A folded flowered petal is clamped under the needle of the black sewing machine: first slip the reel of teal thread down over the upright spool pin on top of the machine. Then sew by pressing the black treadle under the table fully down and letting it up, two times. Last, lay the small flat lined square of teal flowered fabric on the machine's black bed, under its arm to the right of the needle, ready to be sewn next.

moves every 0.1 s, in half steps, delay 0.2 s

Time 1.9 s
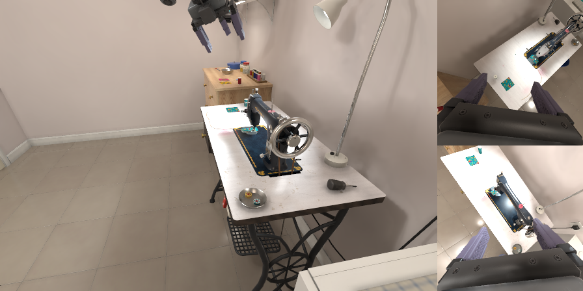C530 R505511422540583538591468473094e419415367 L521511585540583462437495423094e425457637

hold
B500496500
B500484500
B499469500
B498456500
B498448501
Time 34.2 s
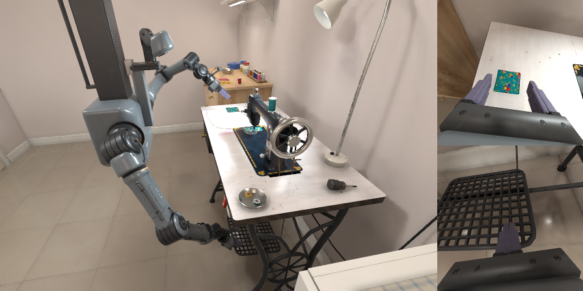C530 R523769439565574518527500404000e452661383 L510596573571570509512500401075e407567610

R497536500
R500530500
R500526500
R501522501
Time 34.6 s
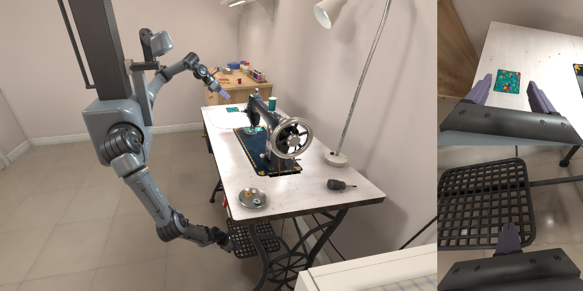C530 R522774439565574518527500404000e451663387 L510596573571570509512500401075e407567610

R501520501
R501520501
hold
R501516501
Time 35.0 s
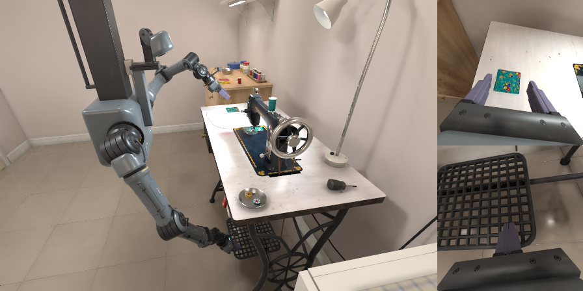C530 R522776439565574518527500404000e450663389 L510596573571570509512500401075e407567610

R504500501
R504482501
R506468502
R506464502
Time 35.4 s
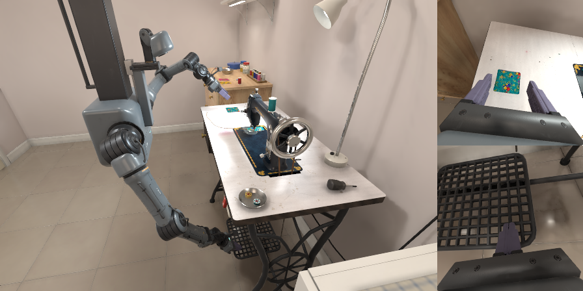C530 R522773439565574518527500404000e451662385 L510596573571570509512500401075e407568610

R501470501
R499476501
R499480501
hold
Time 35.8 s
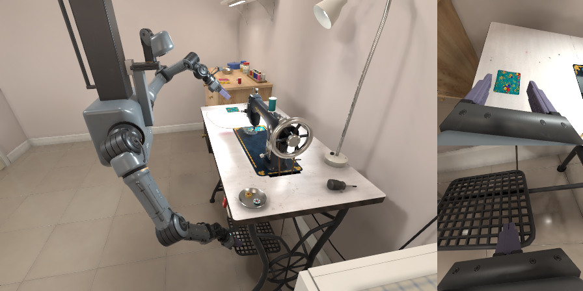C530 R523765439564574518527500404000e453658378 L511596573571570509512500401075e407568610

hold
hold
hold
R484490497500500500517 L510518501500500500494
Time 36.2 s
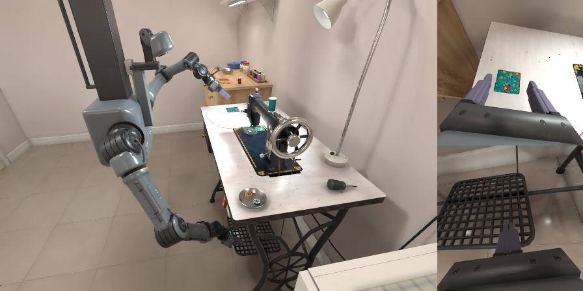C530 R523764439564574518527500404000e453658377 L511596573571570509512500401075e407567610

R467478495500500500540 L521538503500500500483
R450466487500500500540 L531558501500498500500
R435458485500500500540 L536568502499498499482
R433456486500500500540 L528562501
